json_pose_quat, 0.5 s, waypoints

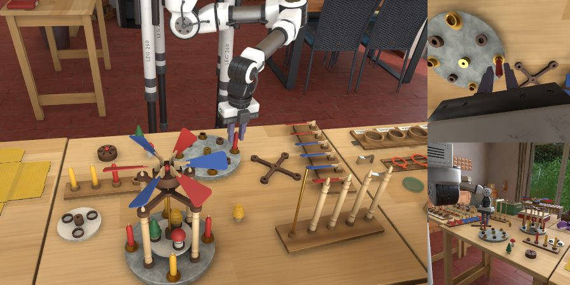R 585 179 75, -1 0 -100, -38 92 1, 24. Base. Camera 1466 88 703, -80 2 -59, -1 100 5
{"arm": {"position": [0.585, 0.179, 0.075], "rotation": [0.002, 0.196, -0.981, -0.003], "gripper": 0.024}, "base": [0.000, 0.000, 0.000]}

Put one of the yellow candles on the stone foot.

{"arm": {"position": [0.587, 0.174, 0.116]}}
